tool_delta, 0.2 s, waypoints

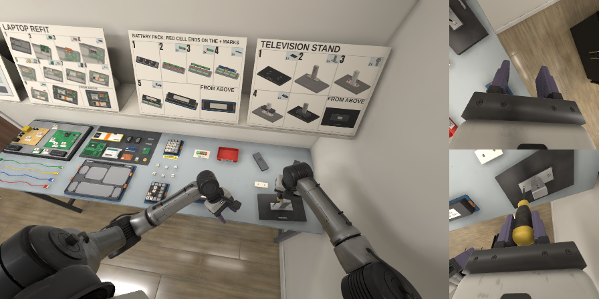R 246 710 260, 0 100 0, 96 0 -28, 29. L 9 729 182, 41 82 -41, -71 0 -71, 50. Base. Head 40 56. Camera 911, 0 83 56, 100 0 0

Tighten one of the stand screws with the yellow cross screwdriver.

R499500500500500500472 L500500500 B500500500 E500500
